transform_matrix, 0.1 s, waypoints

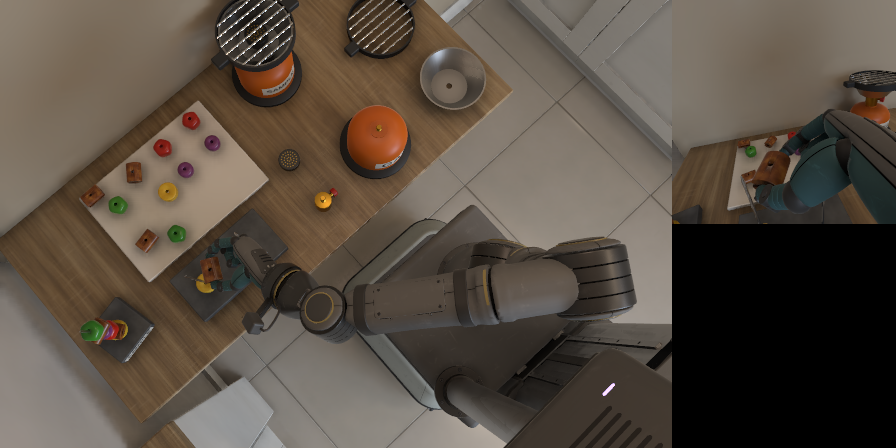R 359 328 211, 38 69 -62, 87 -49 0, 20, tips 13 15 104, 13 57 105, 6 38 53. Base. Camera 182 243 1084, 12 -11 -99, -66 -75 0
matrix: 0.301 0.874 0.382 0.359 0.541 -0.487 0.686 0.328 0.785 0.000 -0.619 0.211; gripper: 0.020; thumb: 0.013 0.015 0.104; index: 0.013 0.057 0.105; middle: 0.006 0.038 0.053
base: 0.000 0.000 0.000

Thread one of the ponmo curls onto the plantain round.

matrix: 0.301 0.874 0.382 0.366 0.541 -0.487 0.686 0.341 0.785 0.001 -0.619 0.209; gripper: 0.005; thumb: 0.013 0.025 0.103; index: 0.014 0.048 0.103
base: 0.001 -0.001 -0.001
